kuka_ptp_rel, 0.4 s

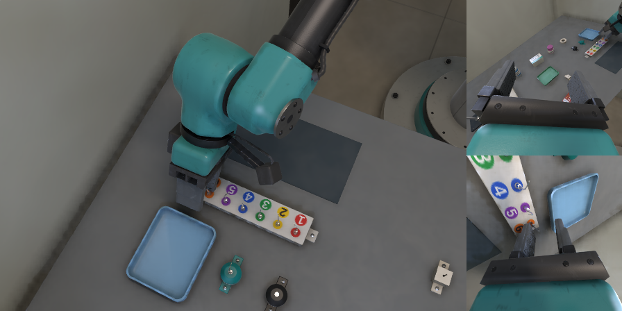R joints -12 81 34 -11 41 73, 926 -34 42, 44 27 -86, 73 45 52, 37. L joints 4 12 138 -4 -45 135, 559 337 293, 97 -7 -25, -17 -89 -42, 94. Camera 968 188 656, -17 -35 -92, -83 55 -6

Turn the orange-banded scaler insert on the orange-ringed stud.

R: PTP_REL {A1 -0.22, A2 2.64, A3 -5.72, A4 0.55, A5 3.08, A6 -0.67}
R: GRIP(35.7)
L: PTP_REL {A1 -0.04, A2 0.18, A3 -0.07, A4 0.15, A5 -0.12, A6 -0.08}
